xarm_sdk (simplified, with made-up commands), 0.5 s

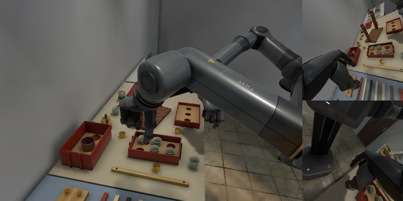R 395 -13 127, 1 0 -100, -70 71 -1, 27, tips 17 16 124, 26 77 125, 6 44 74, -13 40 66. L 479 421 305, 0 -1 -100, -88 48 0, 28, tips 17 -15 124, 26 -77 125, 6 -44 75, -13 -40 66. Base. Camera 240 816 636, 42 -78 -46, -87 -49 4
right.set_servo_cartesian([395.0, -13.1, 127.1, -179.5, 0.5, -135.6])
right.set_gripper_position(242)
right.move_thumb(16.6, 16.3, 123.5)
right.move_index(26.2, 76.6, 124.7)
right.move_middle(5.6, 43.7, 74.4)
right.move_ring(-13.1, 40.3, 66.4)
left.set_servo_cartesian([479.3, 420.9, 304.6, -179.9, -0.4, -118.8])
left.set_gripper_position(251)
left.move_thumb(16.6, -15.4, 123.7)
left.move_index(26.2, -76.7, 125.1)
left.move_middle(5.6, -43.8, 74.9)
left.move_ring(-13.1, -40.1, 66.3)
base.move(0.0, 0.0, 0.0)

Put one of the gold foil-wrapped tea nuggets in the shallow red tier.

right.set_servo_cartesian([487.2, -22.2, 87.0, -179.7, 0.3, -142.0])
right.set_gripper_position(215)
right.move_thumb(16.3, 18.3, 124.0)
right.move_index(25.9, 74.2, 125.2)
right.move_middle(5.6, 43.7, 75.1)
right.move_ring(-13.1, 40.3, 67.1)
left.set_servo_cartesian([479.8, 420.6, 304.4, -179.9, -0.4, -118.8])
left.set_gripper_position(249)
left.move_thumb(16.7, -15.5, 123.8)
left.move_index(25.9, -76.0, 125.0)
left.move_middle(5.6, -43.8, 75.0)
left.move_ring(-13.3, -40.1, 66.4)
